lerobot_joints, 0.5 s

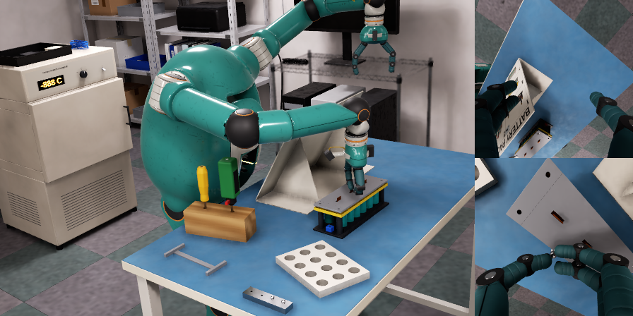R joints 86 43 -68 81 -90 86 111, 523 -101 109, -5 10 -99, -55 83 11, 2, tips 0 -11 129, 12 9 131, -12 7 130. L joints 120 99 -94 102 -67 98 51, 396 412 322, -1 -1 -100, 91 40 -1, 100, tips 0 59 145, 12 -58 147, -12 -58 147. Torso joints 473. Base. Camera 1057 -1516 793, -50 79 -35, 86 51 -8
{"right_j1.pos": 85.8, "right_j2.pos": 43.0, "right_j3.pos": -67.9, "right_j4.pos": 80.8, "right_j5.pos": -90.4, "right_j6.pos": 86.1, "right_j7.pos": 111.2, "right_grip.pos": 2, "right_thumb_x.pos": 0.0, "right_thumb_y.pos": -11.1, "right_thumb_z.pos": 129.4, "right_index_x.pos": 11.5, "right_index_y.pos": 8.9, "right_index_z.pos": 131.4, "right_middle_x.pos": -11.5, "right_middle_y.pos": 7.4, "right_middle_z.pos": 130.4, "left_j1.pos": 120.5, "left_j2.pos": 99.3, "left_j3.pos": -94.2, "left_j4.pos": 102.4, "left_j5.pos": -67.5, "left_j6.pos": 97.6, "left_j7.pos": 51.1, "left_grip.pos": 79, "left_thumb_x.pos": 0.0, "left_thumb_y.pos": 59.2, "left_thumb_z.pos": 145.4, "left_index_x.pos": 11.5, "left_index_y.pos": -58.0, "left_index_z.pos": 146.8, "left_middle_x.pos": -11.5, "left_middle_y.pos": -57.6, "left_middle_z.pos": 146.9, "t1.pos": 472.8, "forward.pos": 0.0, "left.pos": 0.0, "turn_left.pos": 0.0}

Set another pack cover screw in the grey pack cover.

{"right_j1.pos": 93.0, "right_j2.pos": 22.2, "right_j3.pos": -69.8, "right_j4.pos": 59.7, "right_j5.pos": -91.7, "right_j6.pos": 86.0, "right_j7.pos": 110.4, "right_grip.pos": 1, "right_thumb_x.pos": 0.0, "right_thumb_y.pos": -11.1, "right_thumb_z.pos": 129.1, "right_index_x.pos": 11.5, "right_index_y.pos": 7.4, "right_index_z.pos": 130.8, "right_middle_x.pos": -11.5, "right_middle_y.pos": 7.9, "right_middle_z.pos": 130.1, "left_j1.pos": 120.5, "left_j2.pos": 99.3, "left_j3.pos": -94.2, "left_j4.pos": 102.4, "left_j5.pos": -67.5, "left_j6.pos": 97.6, "left_j7.pos": 51.1, "left_grip.pos": 79, "left_thumb_x.pos": 0.0, "left_thumb_y.pos": 59.2, "left_thumb_z.pos": 145.4, "left_index_x.pos": 11.5, "left_index_y.pos": -58.3, "left_index_z.pos": 146.7, "left_middle_x.pos": -11.5, "left_middle_y.pos": -57.9, "left_middle_z.pos": 146.9, "t1.pos": 472.8, "forward.pos": 0.0, "left.pos": 0.0, "turn_left.pos": 0.0}
